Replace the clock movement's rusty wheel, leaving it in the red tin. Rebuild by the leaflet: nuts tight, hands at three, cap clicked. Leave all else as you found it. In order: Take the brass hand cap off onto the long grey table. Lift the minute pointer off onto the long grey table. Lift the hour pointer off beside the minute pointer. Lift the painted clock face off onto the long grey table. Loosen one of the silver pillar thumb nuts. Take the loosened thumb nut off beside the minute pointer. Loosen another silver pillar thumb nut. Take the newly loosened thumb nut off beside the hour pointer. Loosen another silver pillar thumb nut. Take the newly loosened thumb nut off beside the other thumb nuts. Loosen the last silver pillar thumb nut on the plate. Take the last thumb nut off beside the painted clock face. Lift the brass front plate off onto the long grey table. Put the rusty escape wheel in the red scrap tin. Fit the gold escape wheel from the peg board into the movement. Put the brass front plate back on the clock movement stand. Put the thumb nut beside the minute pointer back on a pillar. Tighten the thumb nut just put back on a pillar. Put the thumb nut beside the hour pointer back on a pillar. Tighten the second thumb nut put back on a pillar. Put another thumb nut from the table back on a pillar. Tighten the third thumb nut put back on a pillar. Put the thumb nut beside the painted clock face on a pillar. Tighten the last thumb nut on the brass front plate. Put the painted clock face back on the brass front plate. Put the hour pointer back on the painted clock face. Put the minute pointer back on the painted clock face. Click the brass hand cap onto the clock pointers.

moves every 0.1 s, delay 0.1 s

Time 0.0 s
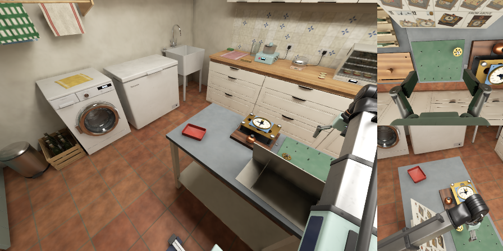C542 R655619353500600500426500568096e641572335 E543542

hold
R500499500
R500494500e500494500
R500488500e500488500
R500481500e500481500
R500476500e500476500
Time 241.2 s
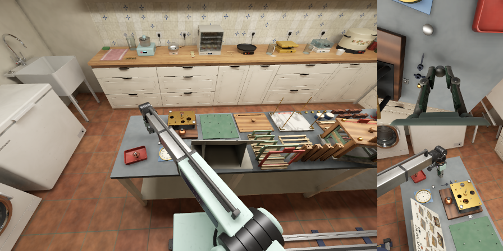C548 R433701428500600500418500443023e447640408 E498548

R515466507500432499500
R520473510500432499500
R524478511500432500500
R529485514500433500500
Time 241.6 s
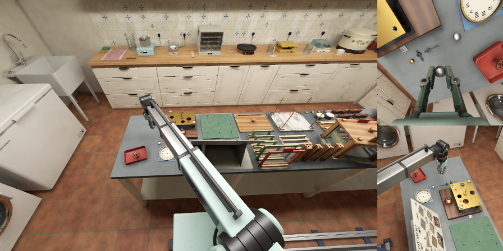C548 R439689431500600500487500401023e453630410 E498548

R534489515500433500500
R540496518500436500500
R545500521500438500500
R544505521500437500500
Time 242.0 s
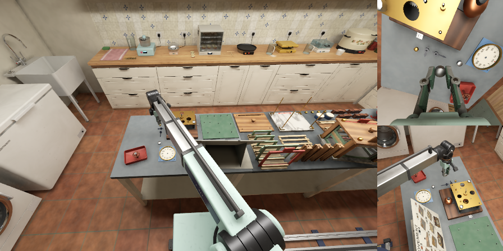C548 R451686437500600500562500422023e465628416 E498548

R539509518501435500500
R528513513501435500500
R519514508500440500500
R509510504500459499500
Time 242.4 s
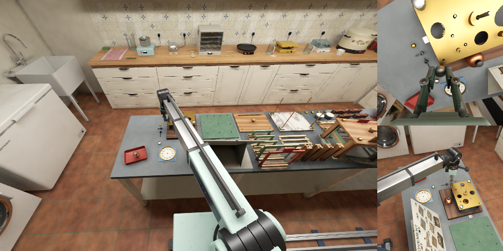C548 R464689443500600500599500489023e475632420 E498548

hold
R501501500500494500500
R500500500
hold
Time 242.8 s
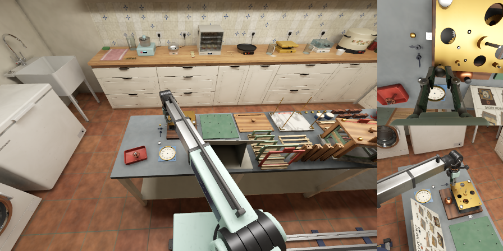C548 R466691443500600500599500515023e475633421 E498548

hold
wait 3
R500503500
R500505500
R500507500
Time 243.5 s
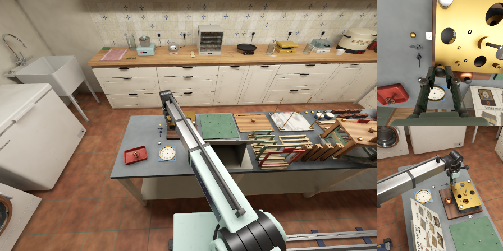C548 R466692444500600500599500515023e475633421 E498548

R500507500
R500508500
R500507500
R500505500
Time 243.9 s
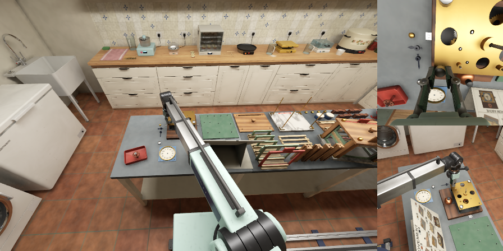C548 R466694444500600500599500515023e475635421 E498548

hold
hold
R500501500500524500500
R500501500500549500500
